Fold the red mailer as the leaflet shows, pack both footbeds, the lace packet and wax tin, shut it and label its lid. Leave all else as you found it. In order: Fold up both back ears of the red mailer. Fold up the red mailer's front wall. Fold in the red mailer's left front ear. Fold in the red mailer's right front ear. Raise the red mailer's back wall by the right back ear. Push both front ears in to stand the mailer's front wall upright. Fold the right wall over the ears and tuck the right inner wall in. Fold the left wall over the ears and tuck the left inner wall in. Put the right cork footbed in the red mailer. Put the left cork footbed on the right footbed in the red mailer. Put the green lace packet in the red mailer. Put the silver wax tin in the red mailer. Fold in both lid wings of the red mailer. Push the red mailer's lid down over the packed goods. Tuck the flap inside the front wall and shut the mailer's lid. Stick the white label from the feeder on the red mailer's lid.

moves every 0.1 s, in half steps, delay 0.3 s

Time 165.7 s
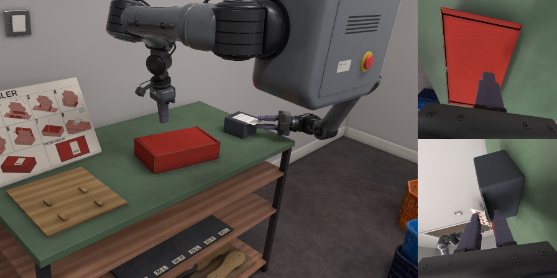C525 R567660643401508511507600494025e643590590 L473642582511599508444500583000e453545510

hold
hold
hold
R508492494
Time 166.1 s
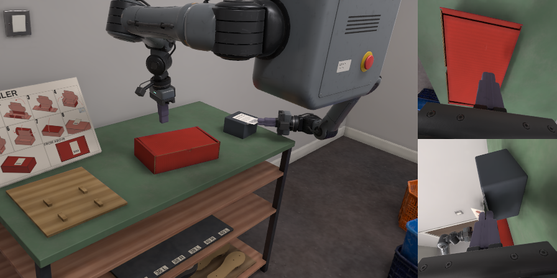C525 R566659643401507510506600495000e643590590 L473642582511599508444500583000e453545510

R515478490
R519460485
R509448481e541432527
R474458463500504500500 L499500501
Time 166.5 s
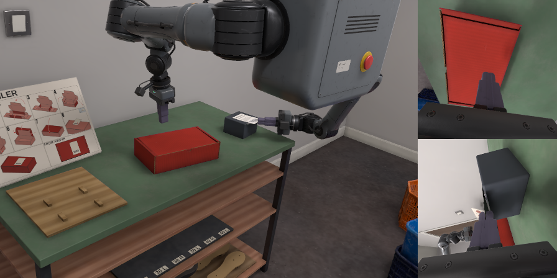C525 R567657642401507510507600494000e644589590 L473642582511599508444500583000e453545510

R440478442500508500500
R422494428500510500500
R419500428500510500500
R419500431500510500500
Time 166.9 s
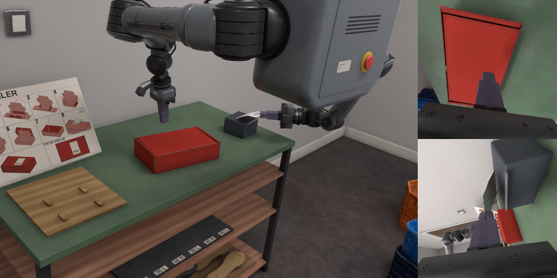C525 R565648635401508513507600494000e652576595 L473642583511599508444500583000e453545510

R420500434500510500500
R419502431500510500500e467532500
R421502430500510500500
R419500431500510500500
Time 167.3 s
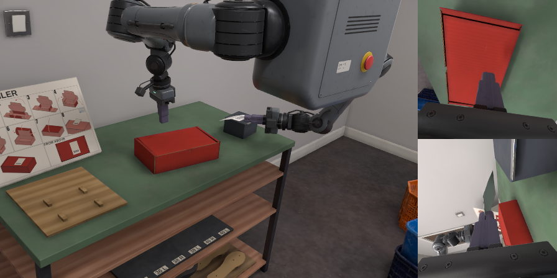C525 R547648620403508521507600494000e651576596 L473642582511599508444500583000e453545510

R421500432500510500500
R419500431500510500500
R419502431500510500500e441554475
R419502431500510500500e435556470
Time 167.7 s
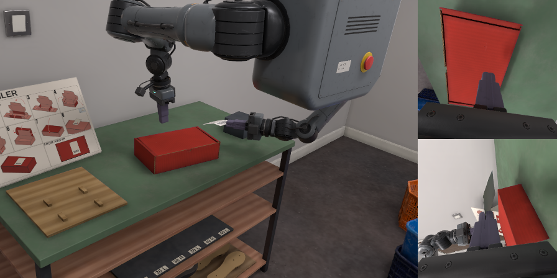C525 R529648604405508529506600493000e644584594 L473642582511599508444500583000e453545510

R420500434500510500500e433556463
R421500432500510500500e430556455
R427500435500510500500e432550450
R456500459
